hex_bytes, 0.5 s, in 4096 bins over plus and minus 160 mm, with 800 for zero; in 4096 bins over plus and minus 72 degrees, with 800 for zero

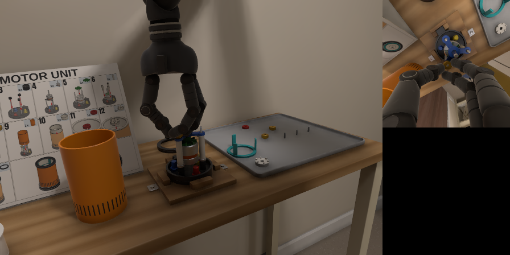R -45 172 494, 1 100 0, 98 -1 -19, 1, tips 0 -14 175, 15 19 178, -15 0 171. Base. Camera 307, -2 32 95, 100 7 0

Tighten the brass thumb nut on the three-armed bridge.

81B7BB7FE8047FED42FFF80078B84880086183580085382F800800800
